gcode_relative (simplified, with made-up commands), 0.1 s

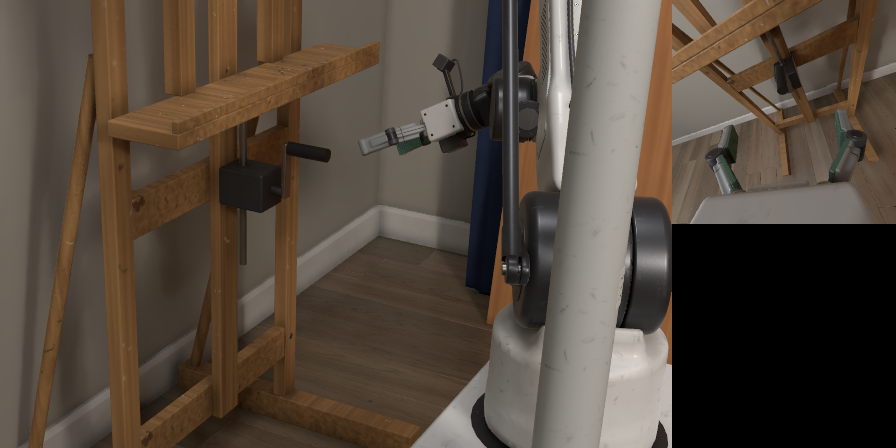R 544 -597 742, 86 13 -49, 0 -97 -25, 126. Camera -208 948 1284, 44 -82 -37, -87 -48 3

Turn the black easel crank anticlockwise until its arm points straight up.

M2
